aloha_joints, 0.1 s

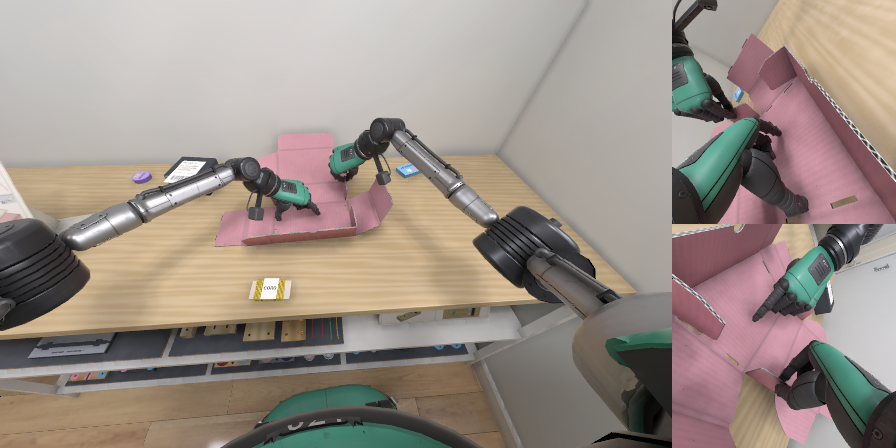R joints 61 23 -44 66 64 -64 -71, 666 -124 74, 47 -16 -87, 11 99 -12, 0, tips 15 41 124, 17 52 125, 7 45 63, -10 42 56, -22 42 51. L joints 75 26 -83 68 96 -47 -58, 589 24 14, 24 2 -97, -7 100 0, 69, tips 16 10 122, 16 -104 124, 6 -44 74, -10 -40 66, -21 -39 60. Torso joints 284. Base. Head -8 43. Camera 115 -12 487, 66 -11 -74, -14 -99 1
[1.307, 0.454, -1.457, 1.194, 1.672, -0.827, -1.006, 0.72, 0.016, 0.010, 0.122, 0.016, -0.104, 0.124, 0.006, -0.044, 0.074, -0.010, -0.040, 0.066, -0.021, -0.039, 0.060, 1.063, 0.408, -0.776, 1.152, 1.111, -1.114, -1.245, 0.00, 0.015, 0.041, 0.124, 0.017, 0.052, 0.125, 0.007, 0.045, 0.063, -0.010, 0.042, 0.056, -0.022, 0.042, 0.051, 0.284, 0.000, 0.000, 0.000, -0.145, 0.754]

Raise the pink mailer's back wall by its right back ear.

[1.302, 0.428, -1.480, 1.155, 1.654, -0.838, -1.006, 0.56, 0.019, 0.008, 0.122, 0.020, -0.091, 0.128, 0.006, -0.044, 0.074, -0.010, -0.040, 0.066, -0.021, -0.039, 0.060, 0.975, 0.497, -0.798, 1.369, 1.016, -1.064, -1.157, 0.00, 0.019, 0.069, 0.110, 0.023, 0.024, 0.110, 0.007, 0.044, 0.063, -0.011, 0.042, 0.057, -0.021, 0.041, 0.051, 0.283, 0.000, 0.000, 0.000, -0.144, 0.753]
